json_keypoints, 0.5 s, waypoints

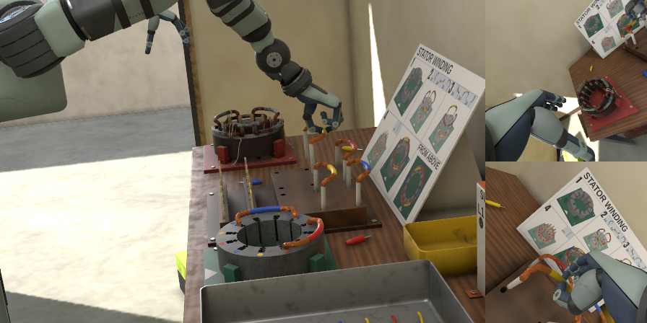R 623 -171 133, 1 2 -100, 95 -31 0, 0, tips 15 28 90, 16 44 92, 6 36 55, -9 34 50. L 424 235 297, 1 0 -100, -100 0 -1, 81, tips 13 10 103, 18 -89 104, 3 -89 105, -11 -90 102. Base. Camera -48 -1507 574, 32 89 -31, 92 -37 -10
{"right": {"points": [622.6, -174.0, 252.5, 613.7, -168.2, 132.6, 632.6, -174.5, 132.5], "thumb": [14.5, 28.0, 90.3], "index": [16.1, 43.9, 91.5], "middle": [5.7, 36.3, 55.1], "ring": [-8.6, 33.6, 50.3]}, "left": {"points": [423.4, 234.7, 417.4, 374.1, 234.8, 297.0, 474.7, 234.8, 297.8], "thumb": [12.6, 10.3, 103.3], "index": [17.7, -89.0, 104.3], "middle": [3.3, -89.5, 105.3], "ring": [-10.5, -90.1, 102.1]}, "base": [0.0, 0.0, 0.000]}

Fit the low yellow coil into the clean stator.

{"right": {"points": [567.0, -221.5, 319.5, 559.8, -212.3, 199.6, 574.3, -226.0, 199.4], "thumb": [16.5, 43.1, 81.2], "index": [19.4, 29.8, 80.4], "middle": [5.7, 37.3, 53.1], "ring": [-8.6, 34.8, 47.6]}, "left": {"points": [423.3, 234.6, 417.4, 374.1, 234.9, 297.0, 474.7, 234.8, 297.9]}}
